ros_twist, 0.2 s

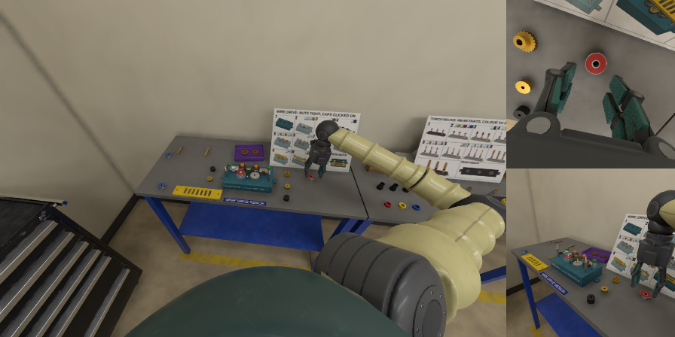R 450 -639 67, 0 1 -100, -67 -74 0, 53. Base. Head -35 45. Camera 116 -49 703, 58 -40 -71, -57 -82 0

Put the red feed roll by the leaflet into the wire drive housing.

twist: {linear: {x: -0.005, y: -0.006, z: -0.047}, angular: {x: 0.00, y: 0.00, z: 0.00}}
gripper: {position: 0.053}
cmd_vel: {linear: {x: 0.000, y: 0.000}, angular: {z: 0.00}}
head: {pan: 0.00, tilt: 0.00}
